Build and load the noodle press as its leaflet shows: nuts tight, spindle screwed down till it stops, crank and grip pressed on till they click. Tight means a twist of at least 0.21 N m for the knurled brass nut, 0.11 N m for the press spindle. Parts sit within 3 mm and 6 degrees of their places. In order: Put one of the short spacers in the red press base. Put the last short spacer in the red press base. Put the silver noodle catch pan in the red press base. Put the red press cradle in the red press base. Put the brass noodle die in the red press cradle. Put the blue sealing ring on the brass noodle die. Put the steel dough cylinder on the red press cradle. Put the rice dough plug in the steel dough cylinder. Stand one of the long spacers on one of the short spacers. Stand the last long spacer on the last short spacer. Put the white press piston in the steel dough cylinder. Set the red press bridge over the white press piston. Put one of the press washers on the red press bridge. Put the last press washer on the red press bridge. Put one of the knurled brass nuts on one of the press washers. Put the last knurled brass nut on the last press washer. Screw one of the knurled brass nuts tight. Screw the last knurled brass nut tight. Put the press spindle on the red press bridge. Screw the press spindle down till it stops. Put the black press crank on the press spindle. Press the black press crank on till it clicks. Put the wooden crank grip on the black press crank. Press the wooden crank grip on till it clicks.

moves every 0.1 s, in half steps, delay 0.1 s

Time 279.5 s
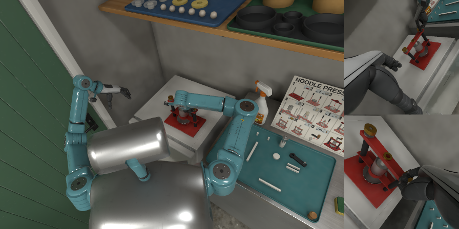C548 R493707428492599485546517587000t533578594i531598625m505540564e552659384 L402674437500600500415500447096t515512623i521394624m504394625e359671378

R519502519i501510497
R525500513i499510497
R530500506i497511497
R530500498i495510497e521492488
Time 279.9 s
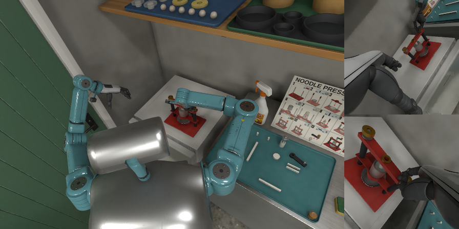C548 R495707431492598484545518588000t533578594i537606622m505540564e554660383 L402674438500600500415500447096t515512623i521394624m504394625e359671378

R529500489i492507497
R519500481i492503499
R510500478i495501500
R501500479i495498501
